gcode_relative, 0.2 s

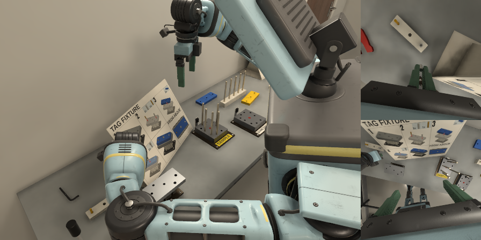R 399 -167 422, 0 0 -100, 0 -100 0, 110. L 545 93 95, 16 3 -99, 5 -100 -2, 9. Base. Camera 174 525 787, 27 -74 -61, -95 -33 -3

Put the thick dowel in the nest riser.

T2 G91 G1 X-34.7 Y-26.9 Z13.8 A0.0 B-0.2 C0.0 S0.0
